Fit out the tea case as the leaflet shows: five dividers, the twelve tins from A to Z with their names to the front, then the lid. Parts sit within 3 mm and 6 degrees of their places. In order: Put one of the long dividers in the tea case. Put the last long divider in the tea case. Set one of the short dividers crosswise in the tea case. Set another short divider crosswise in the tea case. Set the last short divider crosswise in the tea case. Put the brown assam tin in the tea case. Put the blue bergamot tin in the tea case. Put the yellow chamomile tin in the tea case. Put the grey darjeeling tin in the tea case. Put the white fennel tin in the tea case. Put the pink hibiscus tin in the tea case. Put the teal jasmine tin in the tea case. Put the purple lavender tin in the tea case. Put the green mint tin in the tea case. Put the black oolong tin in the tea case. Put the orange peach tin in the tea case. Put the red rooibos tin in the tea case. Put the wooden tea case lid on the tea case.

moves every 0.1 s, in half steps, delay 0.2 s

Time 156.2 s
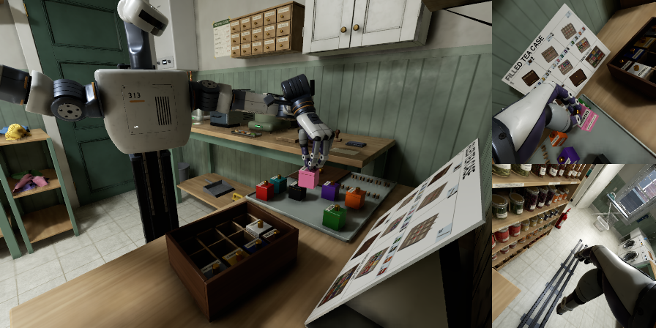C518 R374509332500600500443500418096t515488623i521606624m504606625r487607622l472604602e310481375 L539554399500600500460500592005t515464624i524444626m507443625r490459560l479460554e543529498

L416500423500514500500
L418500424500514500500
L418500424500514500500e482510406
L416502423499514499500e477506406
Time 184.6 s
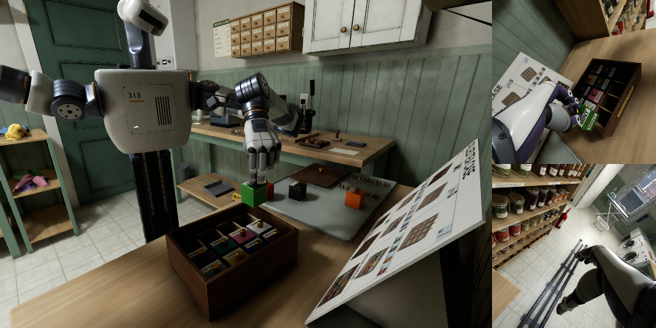C518 R373510332500600500443500418096t515488623i521606624m504606625r487607622l472604602e310481375 L499557377500600500485500599005t515464624i524443625m506444625r490459559l478460554e537539466

hold
hold
hold
hold
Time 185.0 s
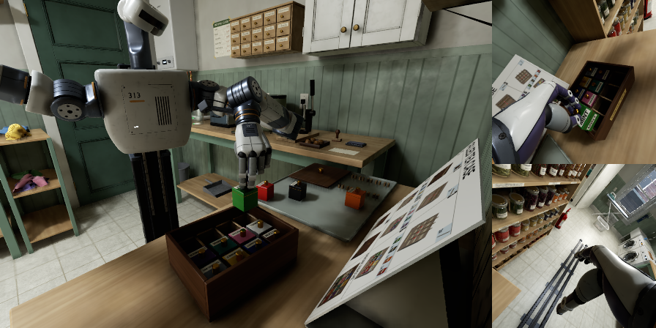C518 R374510332500600500443500418096t515488623i521606624m504606625r487607622l472604602e310481375 L497558376499600500485500599005t514464624i524443625m506444625r490459559l478460554e537540466

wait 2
L499506501499500499500
L500514503496500499500
L499530504496498499500
L499544504497498500500
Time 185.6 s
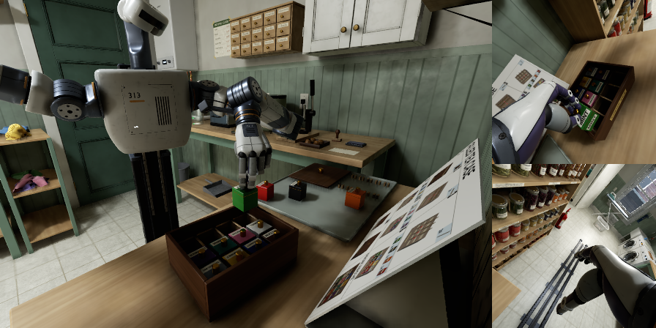C518 R374510332500600500443500418096t515488623i521606624m504606625r487607622l472604602e310481375 L497559376500600499485501599005t514464624i524443625m506444625r490459559l478460554e537540466

L499556501
L500562500e498520520
L500560500
L500552500
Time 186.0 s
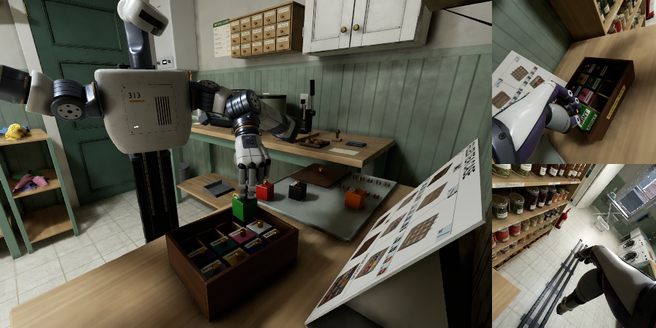C518 R374509332500600500443500418096t515488623i521606624m504606625r487607622l472604602e310481375 L496568377500600497484503599005t514464624i524443625m506444625r490459559l478460554e536545470

L500538500
L500524500
L500510500
hold
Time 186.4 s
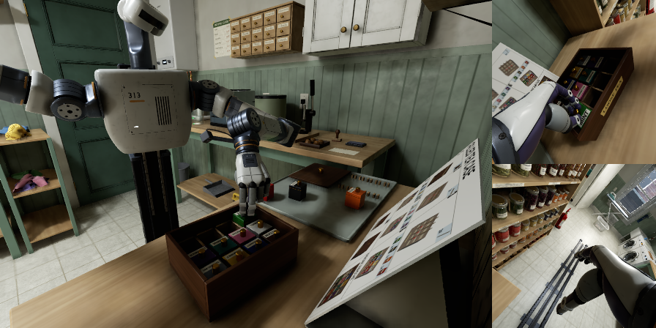C518 R374510332500600500443500418096t515488623i521606624m504606625r487607622l472604602e310481375 L496578377500600497484503599005t514464624i524443625m506444625r490459559l478460554e535548472

hold
Lt501496500
L500498500t500499500i500501500m500501500
Lt500501500i500499500m500499500
L500494500i500498500m500498500
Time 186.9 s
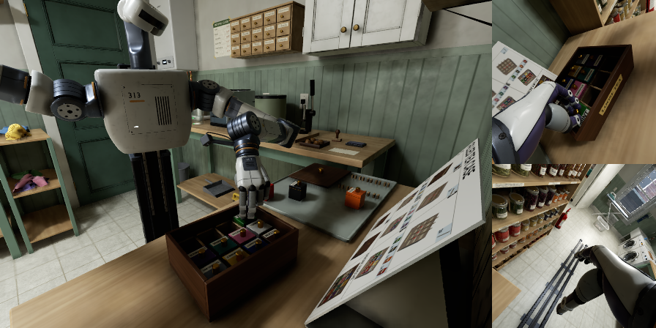C518 R374510332500600500443500418096t515488623i521606624m504606625r487607622l472604602e310481375 L496578377500600497484503599006t514464624i524443625m506443625r490459559l478460554e535548472

L501476501i500499500
L503456503
L510444512m500499500
L520442525500502500500t500503500i500497500m500496500r500501503l500501502
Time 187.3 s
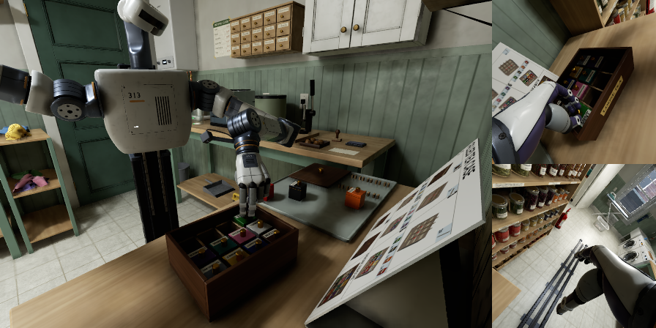C518 R374510332500600500443500418096t515488623i521606624m504606625r487607622l472604602e310481375 L497574377500600497484503599008t514465624i524441625m506441625r490459559l478460554e536546472

L539460546500506500500t501504500r500502503l501502503
L555482564500508500500i500497500r500502503
L567498578503508500500r500501503l501501502
L570500583503508500500l500500502
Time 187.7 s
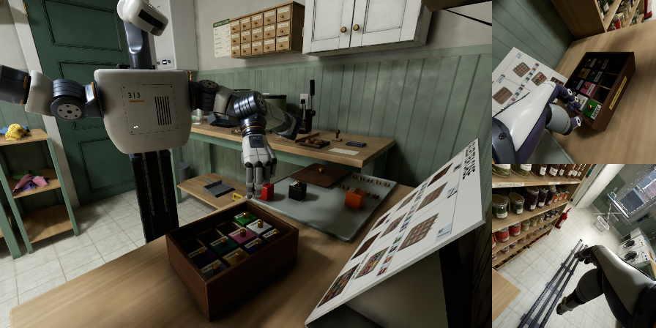C518 R373510332500600500443500418096t515488623i521606624m504606625r487607622l472604602e310481375 L504566385500600497487503599015t515468624i524438625m506438625r490460562l479461557e540541482

L573500586503510500500t500501501
L573500586500510500500r500499502
L573500586500510500500l500499501
L573502586503510500500
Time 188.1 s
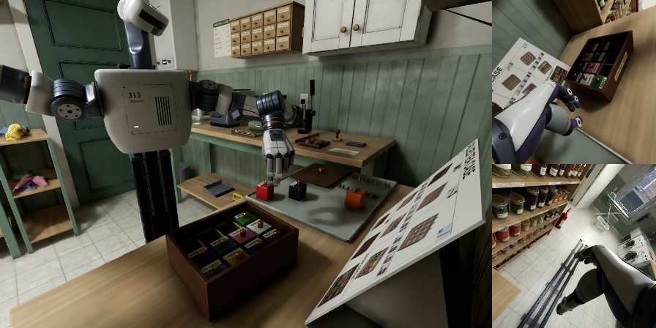C518 R374510332500600500443500418096t515488623i521606624m504606625r487607622l472604602e310481375 L518566402500600498494502600017t515469624i524438625m506438625r490461564l479461558e542532505

L573506586503508500500
L573516583503508500500
L565528576501508501500
L558538567501508501500
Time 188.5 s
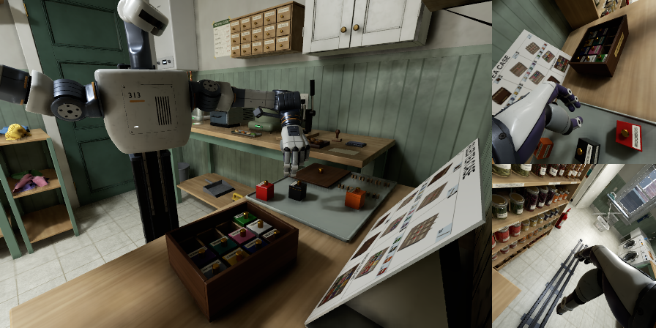C518 R374509332500600500443500418096t515488623i521606624m504606625r487607622l472604602e310481375 L533567419500600499500501600017t515469625i524438625m506438625r490460566l478461559e537517526

L542534549
L526526530501504499500
L512514514
hold
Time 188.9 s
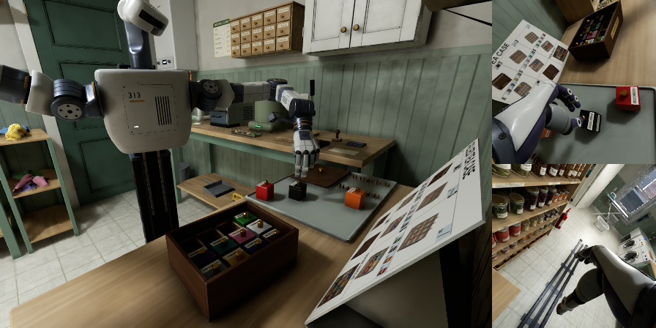C518 R374509332500600500443500418096t515488623i521606624m504606625r487607622l472604602e310481375 L542574430500600500504500600017t515469625i524438625m506438625r490460566l478461559e533508533

hold
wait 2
L499506499
L499512499
L499522499
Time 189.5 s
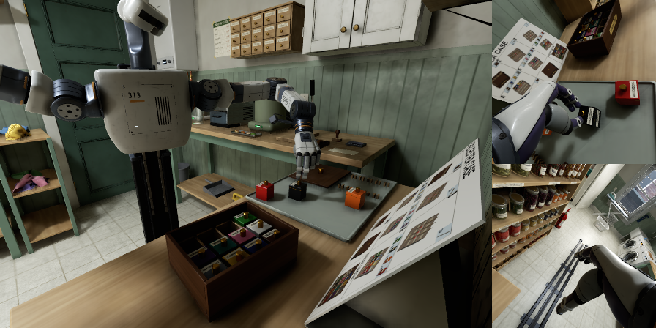C518 R374510332500600500443500418096t515488623i521606624m504606625r487607622l472604602e310481375 L542574431500600500505500600017t515469625i524438625m506438625r490460566l478461559e533508533

L500528500t500494500i499504500m500505500
L500526500
L500518500t500494500i500504500m500505500
Lt500494500i500504500m500505500
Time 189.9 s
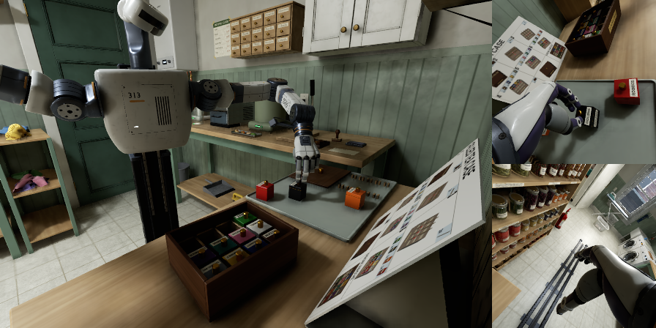C518 R374510332500600500443500418096t515488623i521606624m504606625r487607622l472604602e310481375 L542579430500600500505500600012t515467625i524440625m506440625r490460566l478461559e534509532

L500504500t500499499i500499500m500505500
Lt500496498i500501499m500501499
L500502500t501493497i499502499m500501498r500500498l501500498
Lt501494498r500500497
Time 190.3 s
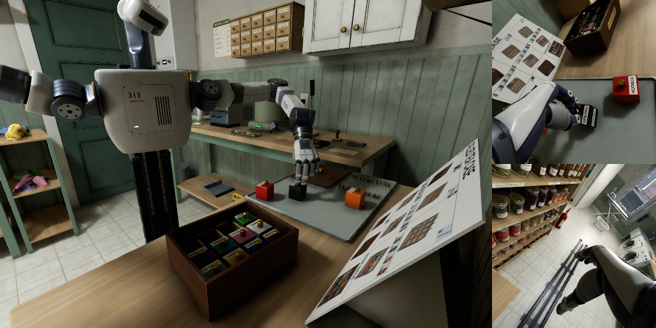C518 R373509332500600500443500418096t515488623i521606624m504606625r487607622l472604602e310481375 L542580430500600500505500600007t515465625i524441625m506444626r490460566l478461559e534510532

Ll500500497
Lr500500498
L500492500t500496499r499499498l500499498
L500478500
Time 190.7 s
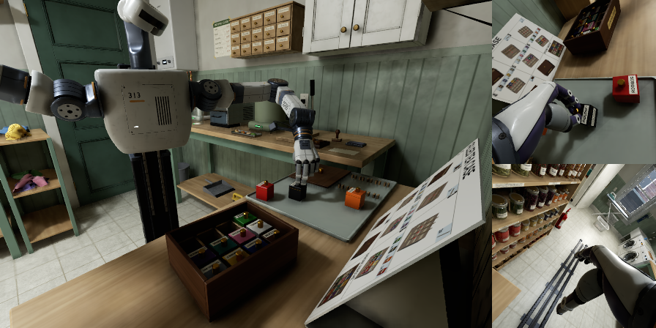C518 R374510332500600500443500418096t515488623i521606624m504606625r487607622l472604602e310481375 L542581430500600500505500600006t515463624i523441625m507443625r491460563l479461557e534510532

L500450500
L500420500
L494402494t500495499r500500499
L487396485500502500500t500494499i500503499m500502499l500500499
